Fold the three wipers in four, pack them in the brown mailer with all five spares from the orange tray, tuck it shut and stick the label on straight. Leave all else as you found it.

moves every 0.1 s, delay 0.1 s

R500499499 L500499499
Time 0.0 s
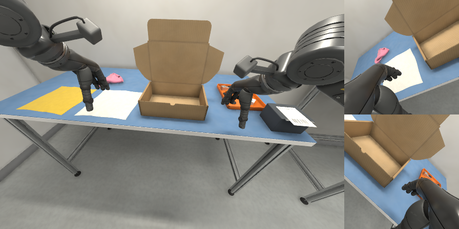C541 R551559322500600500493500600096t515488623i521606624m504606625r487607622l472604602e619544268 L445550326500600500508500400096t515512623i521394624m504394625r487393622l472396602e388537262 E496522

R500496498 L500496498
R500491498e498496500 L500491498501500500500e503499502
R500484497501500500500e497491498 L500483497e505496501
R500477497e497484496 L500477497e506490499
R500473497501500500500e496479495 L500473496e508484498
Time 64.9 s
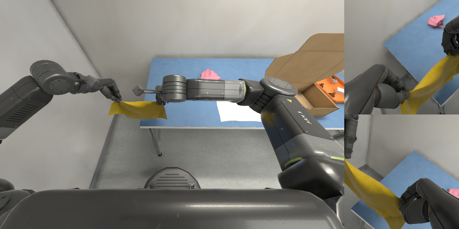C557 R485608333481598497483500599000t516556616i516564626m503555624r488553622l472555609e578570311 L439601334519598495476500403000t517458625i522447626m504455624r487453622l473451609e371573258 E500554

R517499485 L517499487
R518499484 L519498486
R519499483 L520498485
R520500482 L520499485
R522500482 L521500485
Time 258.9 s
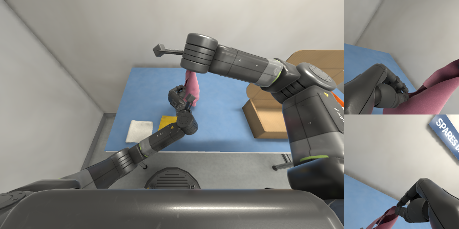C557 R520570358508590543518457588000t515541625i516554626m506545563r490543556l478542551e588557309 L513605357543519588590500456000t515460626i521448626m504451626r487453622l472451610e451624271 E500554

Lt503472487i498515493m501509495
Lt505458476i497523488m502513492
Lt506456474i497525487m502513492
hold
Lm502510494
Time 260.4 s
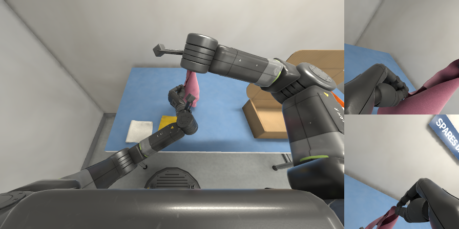C557 R520570358508590543518457588000t515541625i516554626m506545563r490543556l478542551e588557309 L513605357543519588590500456000t517453624i523446627m505456624r487453622l472451610e451624271 E500554

hold
hold
hold
hold
hold
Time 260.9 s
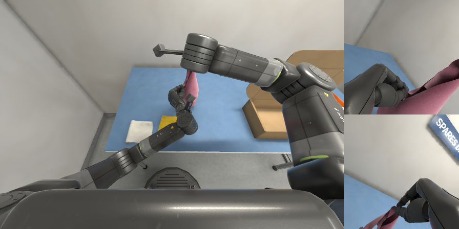C557 R520570358508590543518457588000t515541625i516554626m506545563r490543556l478542551e588557309 L513605357543519588590500456000t517453624i523446627m505457623r487453622l472451610e451624271 E500554

Ri510456471
hold
hold
hold
hold
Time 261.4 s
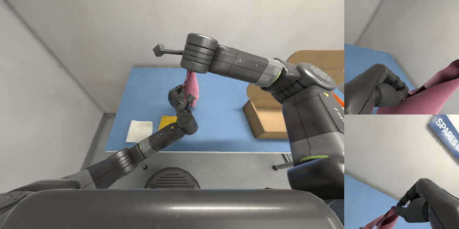C557 R520570358508590543518457588000t515541625i516554626m506545563r490543555l478542551e588557309 L513605357543519588590500456000t517453624i523446627m505457623r487453622l472451610e451624271 E500554

hold
hold
hold
hold
hold
hold
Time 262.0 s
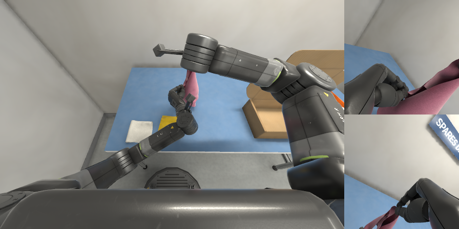C557 R520570358508590543518457588000t515541625i516554626m506545563r490543556l478542551e588557309 L513605357543519588590500456000t517453624i523446627m505457623r487453622l472451610e451624271 E500554

hold
hold
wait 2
R502500499500497501500 L495496500500502503500
R506502498501494502500 L490494500500504506500
R509504498502491503500 L486492500501505508500
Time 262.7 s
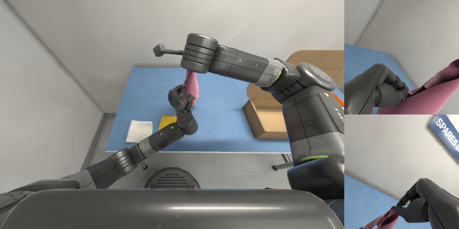C557 R521570358507590543517457589000t515541625i516554626m506545563r490543555l478542551e589558308 L513605357543520588590501456000t517453624i523446627m505457623r487453622l472451610e450624271 E500554

R509504498502489503500 L486491499501506508500
R509504498502488503500 L485490500501507510500
R508505498503487504500 L484489500501508511500
R507506498503486505500 L484487500501508512500e469492509
R507506498503485505500 L484486500502508512500e469490510
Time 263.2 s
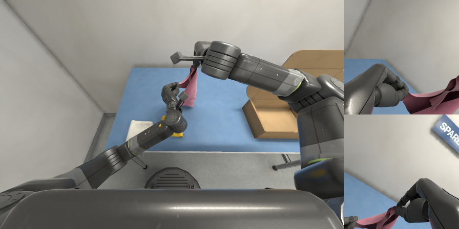C557 R524572358496589545505455589000t515541625i516554626m506545563r490543555l478542551e602562301 L507602357548526584584514447000t517453624i523446627m505457623r487453622l472451610e438623273 E500554

R505506498503484505500 L485484500502509513500e468488510
R504506498503483505500 L485484500501510513500e468486509
R503506498503482505500 L485481500501510513500e468483511
R503507499503482506500 L485480499501510514500
R503507499503481506500 L486479498502510515500
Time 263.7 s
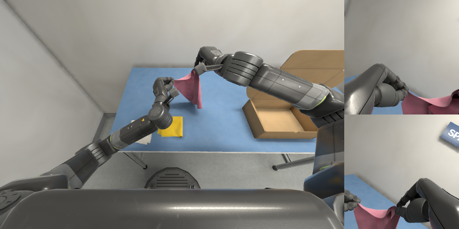C557 R527576358475585546483450585000t515541625i516554626m506545563r490543556l478542551e616566288 L499594358554536576568533435000t517453624i523446627m505457623r487453622l472451610e423616278 E500554

R502507499504482506500 L487478498502511515500
R501507498504483506500 L489478499502511515500
R500507498503484505500 L491477499501511515500
R499507498502484505500 L493477499501511516500t504463476e475467515
R496506499503484505500 L494476499501512516500e475464515
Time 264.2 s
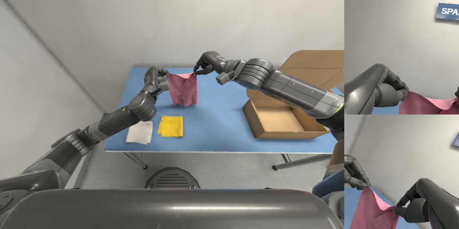C557 R527580357454580539464443574000t515541625i516554626m506545563r490543556l478542551e624566278 L494585357556549567545549426000t517452623i523446627m505458623r487453622l472451610e409605283 E500554

R494507498503485505500e503481501 L495477499502512516500e477464513
R492506498502487505500e500472506 L496478498502511515500
R489504497502489504500e496460511 L497479498501510515500
R491503498502492503500e492454513 L498481498501510514500
R495502499e493465510 L498482499501510514500
